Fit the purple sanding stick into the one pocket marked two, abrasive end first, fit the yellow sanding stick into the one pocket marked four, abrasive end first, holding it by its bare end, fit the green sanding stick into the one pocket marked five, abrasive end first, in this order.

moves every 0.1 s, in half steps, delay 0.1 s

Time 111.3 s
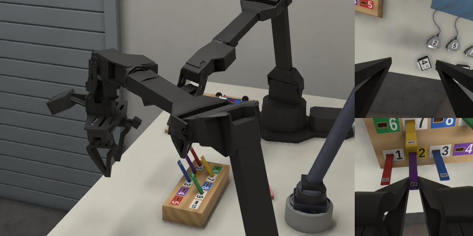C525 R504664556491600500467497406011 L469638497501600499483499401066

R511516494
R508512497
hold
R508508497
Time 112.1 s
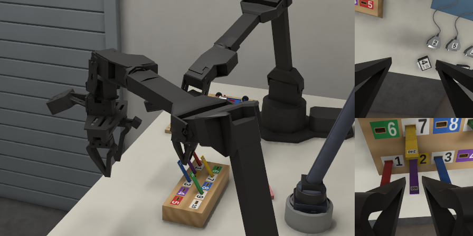C525 R505667555492600500467497406027 L469638497501600499483499401066

R502490499
R499452496494498505500
R498408491490498510500
R507378485487496509500
R517364480486496508500
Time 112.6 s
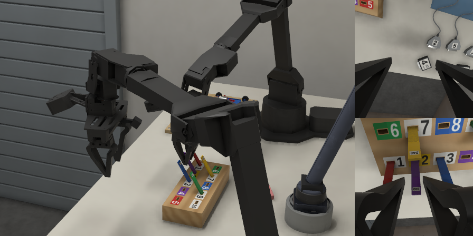C525 R506666556493600501467499406027 L469638497501600499483499401066

R537388475488496504500
R550422473490494500500
R552452476493496498500
R546470481496496498500
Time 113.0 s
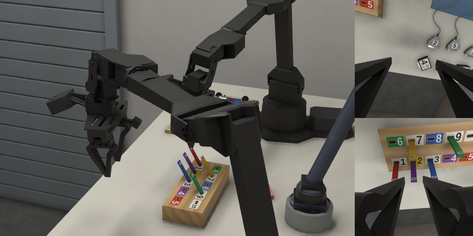C525 R510654553493600499469496405027 L469638497501600499483499401066

R532476489
hold
hold
hold
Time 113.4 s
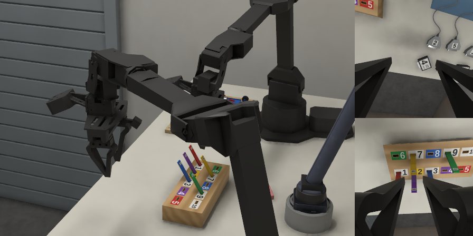C525 R516654551495600499470498404027 L469638497501600499483499401066

R502498499495500504500
R499522498501500504500
R496538498
R494546499502502506500
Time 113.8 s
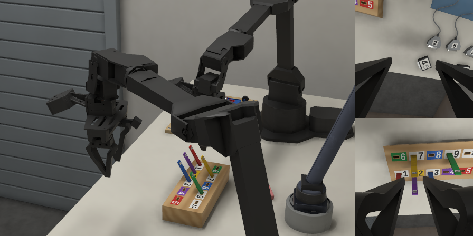C525 R516655551494600499470498405027 L469638497501600499483499401066

R496546501
R494538502
R494526502
R494518502
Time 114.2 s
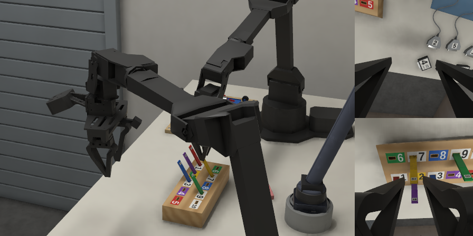C525 R515662551493600501470498405027 L469638497501600499483499401066

hold
hold
hold
hold
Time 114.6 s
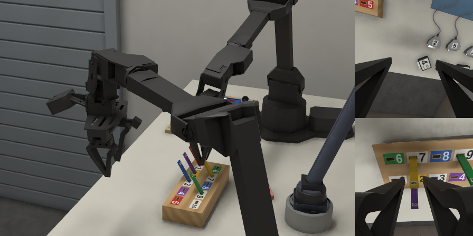C525 R515664551493600501470498405027 L469638497501600499483499401066

R496498501500502500473
hold
hold
R497496500
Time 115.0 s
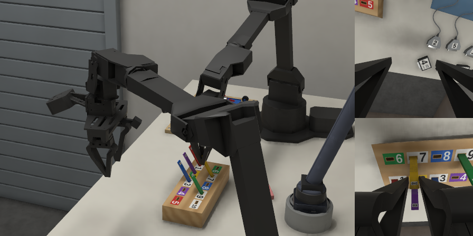C525 R515665551493600501470499405012 L469638497501600499483499401066

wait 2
R497490500498500501500
R492468496495500504500
R486442495490500507500
R479424495
R472412499
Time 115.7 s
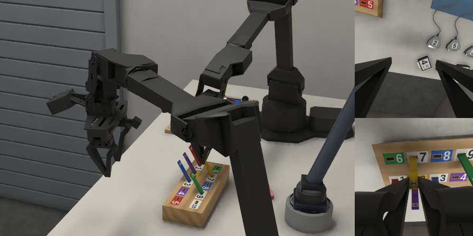C525 R515664552493600501469499405011 L469638497501600499483499401066

R467404502488498507500
R465406503
R462424498491500504500
R459446488494502502500
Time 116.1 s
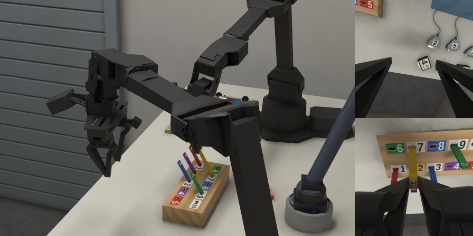C525 R511657552493600500471498404011 L469638497501600499483499401066

R449462468492504503500
R438482449491504504500
R433492440491506504500
R436492440489506506500
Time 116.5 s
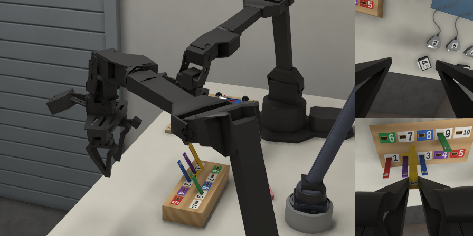C525 R504652549492600497469495405011 L469638497501600499483499401066

R446492448491506504500
R458492456491506504500
R470494470
R480494480
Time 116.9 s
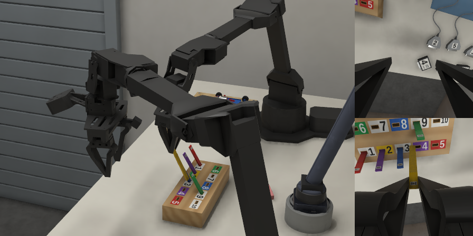C525 R496652541490599494467491406011 L469638497501600499483499401066

R486492488495502504500
hold
hold
R497500500497502502500
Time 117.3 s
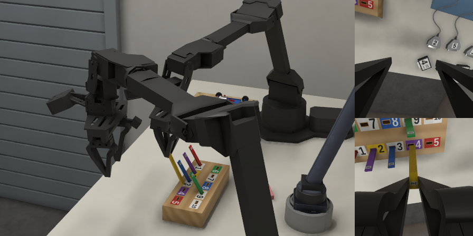C525 R494653539490599493466490406011 L469638497501600499483499401066

R500512503498502501500
R501518504500502500500
R501514504
R500510503
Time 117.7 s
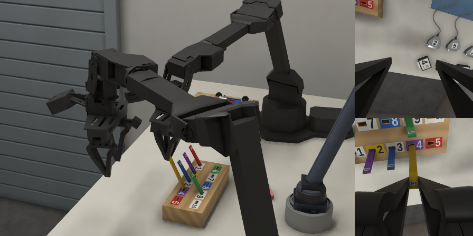C525 R494656539490599493466490407011 L469638497501600499483499401066

R497506502
R497504502
R497502502500500500500
R498500504
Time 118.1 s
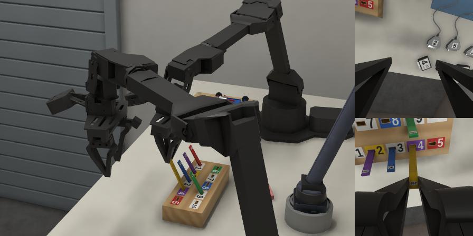C525 R495657539490599493466490407011 L469638497501600499483499401066

R501502504
R504504502
R506506498
R508504497
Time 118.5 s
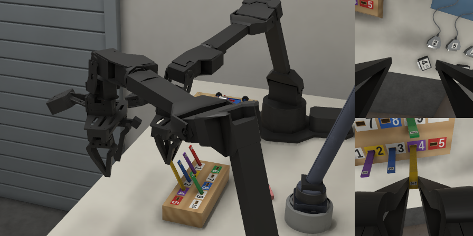C525 R495658539490599493465490407011 L469638497501600499483499401066

hold
hold
hold
R500496490509492498500
R499496481514486495500
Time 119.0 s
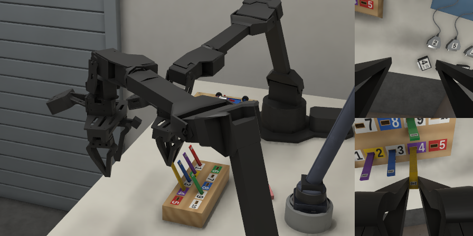C525 R495659539490599493465490407011 L469638497501600499483499401066

R501500477514486495500
R506506481510490497500
R511514487504496499500
R516522491
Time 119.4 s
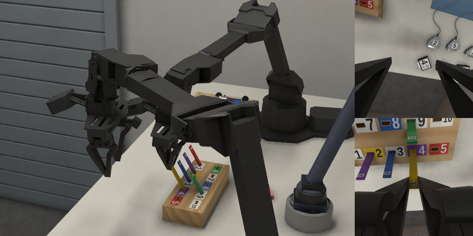C525 R496661537494600500470498405011 L469638497501600499483499401066

R517524493500500500500
R518526494502500499500
R514518495
hold
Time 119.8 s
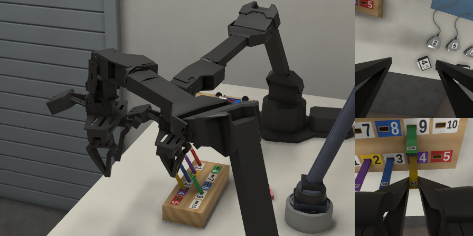C525 R498665536494600502470500405011 L469638497501600499483499401066

hold
hold
R514510495500498497516
hold
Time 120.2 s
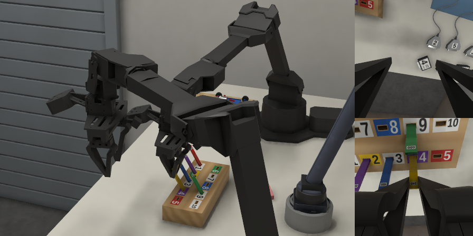C525 R498665536494600502470500405011 L469638497501600499483499401066

hold
hold
R500488497
R498448494494500505500
R496402491489500508500
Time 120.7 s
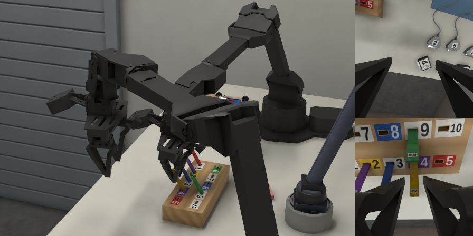C525 R499667536495600502471501404027 L469638497501600499483499401066

R505372486488500511500
R518358484487498512500
R539380482489498513500
R553416481
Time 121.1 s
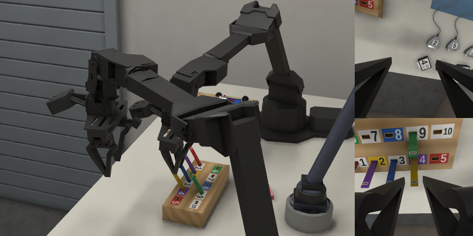C525 R501657535494600502471500404027 L469638497501600499483499401066

R555446480
R547462483
R528464487
R514460492
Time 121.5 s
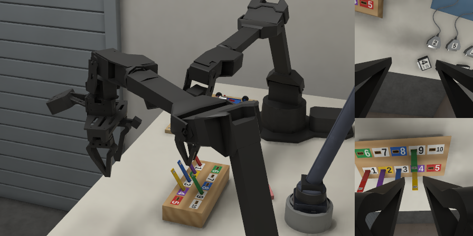C525 R508655533493600502471500404027 L469638497501600499483499401066

hold
hold
R497494500494502509500
R493528500498502511500
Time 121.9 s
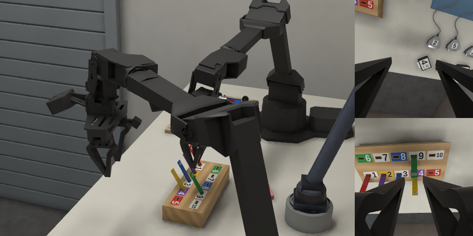C525 R509655532493600502471500404027 L469638497501600499483499401066

R493542500500502510500
R493538500
R493532500
R491522502500502503500
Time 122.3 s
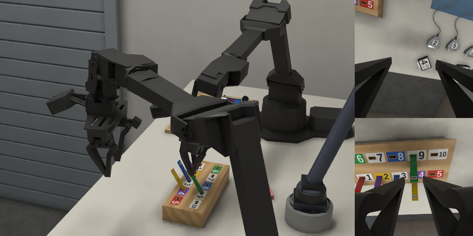C525 R509661532489599503470499404027 L469638497501600499483499401066

hold
hold
R494498502
hold
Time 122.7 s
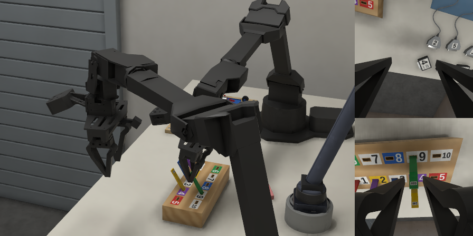C525 R508664533488599503470500405027 L469638497501600499483499401066

R496496501498502501473
hold
hold
hold
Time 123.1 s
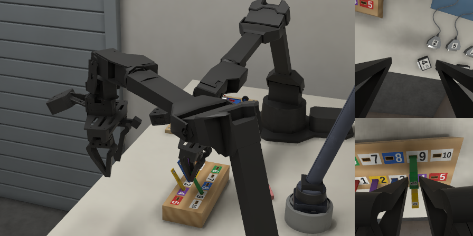C525 R508665533488599503470500405012 L469638497501600499483499401066

R496490501497500502500
R492464499492500503500
R486436498489498506500
R480418500
R472402503
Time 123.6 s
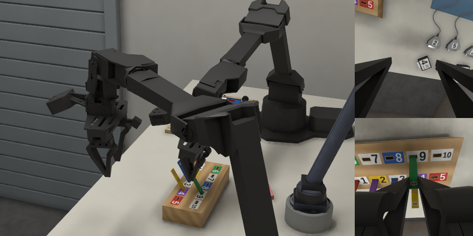C525 R508664533489599503470500405011 L469638497501600499483499401066

R466392505
R465394506
R462416503
R456440498491502504500
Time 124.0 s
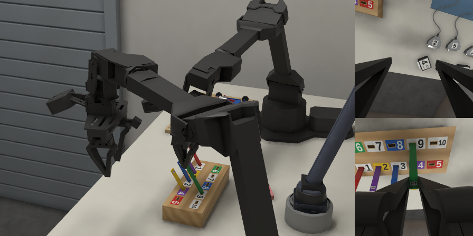C525 R503657534489599503471500404011 L469638497501600499483499401066

R448458486489504506500
R439474478486506505500
R441490474486508505500
R448492474488506507500
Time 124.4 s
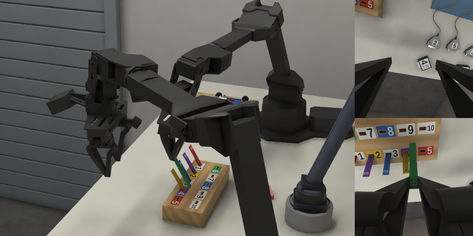C525 R496652532487599499469495405011 L469638497501600499483499401066

R462492478488506507500
R475492483
hold
R490488493
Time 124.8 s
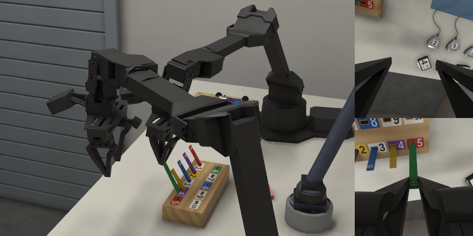C525 R491653530485599495467490406011 L469638497501600499483499401066

hold
hold
R494496499497500502500
R495508504498502501500
R496514505
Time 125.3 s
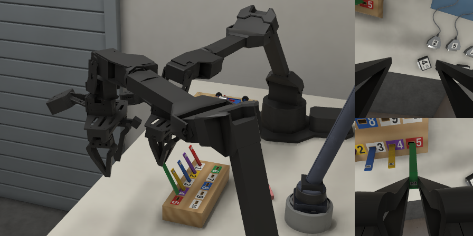C525 R491654530485599495466490406011 L469638497501600499483499401066

R496512505
R497506502
R497502502
R497500502
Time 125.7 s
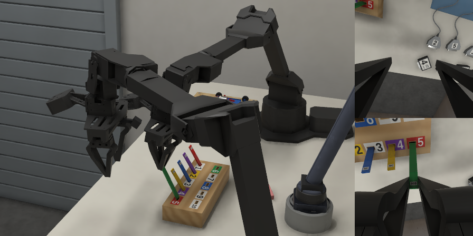C525 R491657530485599495466490406011 L469638497501600499483499401066

R497498502498500501500
R498496504501500502500
R501496504
R504500502
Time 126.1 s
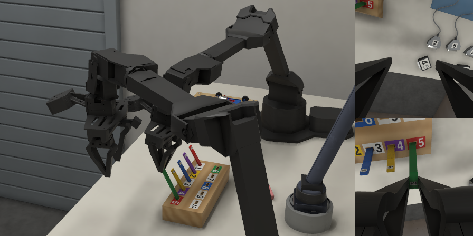C525 R491658530486599495466490407011 L469638497501600499483499401066

R507504500
R506502498
hold
hold
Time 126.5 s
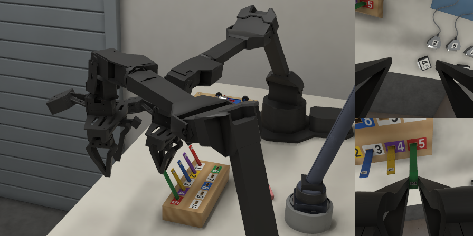C525 R491659530485599496465491407011 L469638497501600499483499401066

hold
R502494489508490501500
R500494480516486501500
R505498476517484500500
R509506481
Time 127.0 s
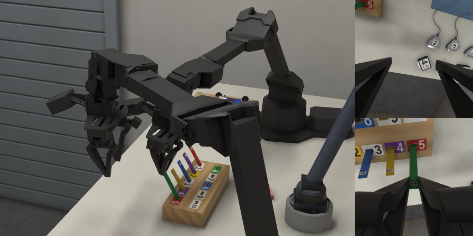C525 R492660529486599499468494405011 L469638497501600499483499401066

R512514486506496501500
R514520489
R516518491
R517516493500500500500
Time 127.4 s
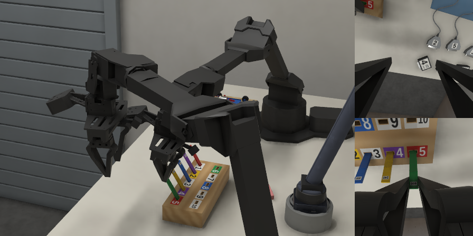C525 R493663527487599504472500404011 L469638497501600499483499401066

R512508493
hold
hold
R511502494499498498523
hold
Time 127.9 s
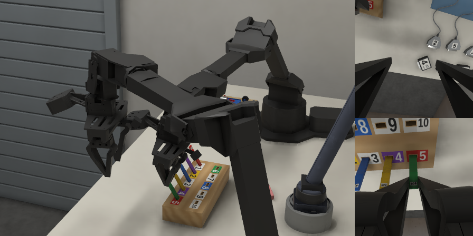C525 R494665527486599505471500404011 L469638497501600499483499401066

hold
hold
hold
hold
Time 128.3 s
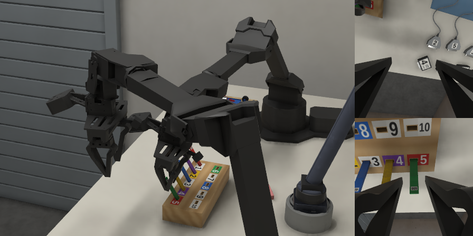C525 R495666527487599505471501404034 L469638497501600499483499401066

R501468494495500504500
R497422492492498506500
R495384494489498508500
R492358499
R481350511
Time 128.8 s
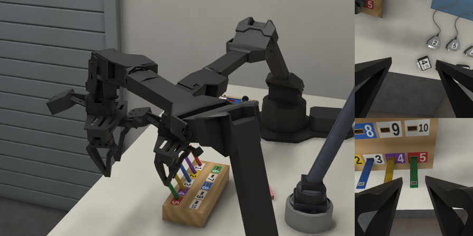C525 R495661527487599505472501404034 L469638497501600499483499401066

R460348530487498509500
R444370542489498508500
R437400546492500506500
R442422540495500504500
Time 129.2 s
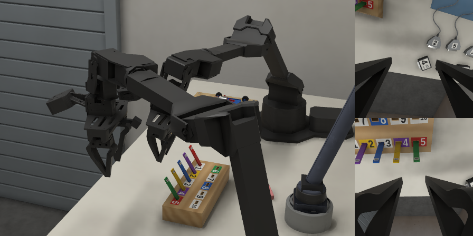C525 R490648530486599504474500404034 L469638497501600499483499401066

R454436532
R467458522
R479472513
hold
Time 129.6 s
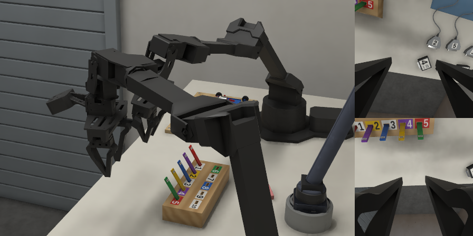C525 R483640535486599503474500404034 L469638497501600499483499401066

hold
hold
hold
hold
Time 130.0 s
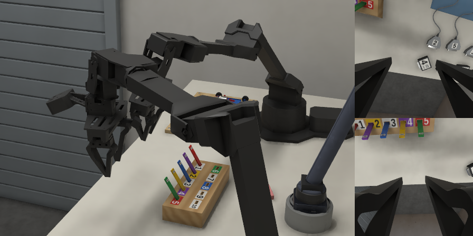C525 R483640536486599503474500404034 L469638497501600499483499401066

hold
hold
hold
hold
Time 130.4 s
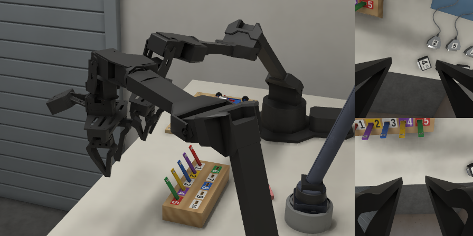C525 R483640536486599503474500404034 L469638497501600499483499401066

hold
hold
hold
hold
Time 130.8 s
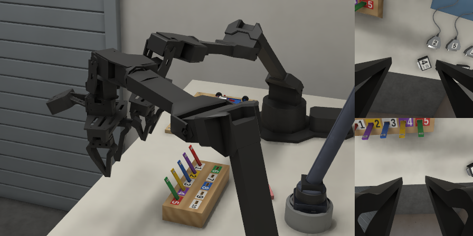C525 R483640536486599503474500404034 L469638497501600499483499401066

done
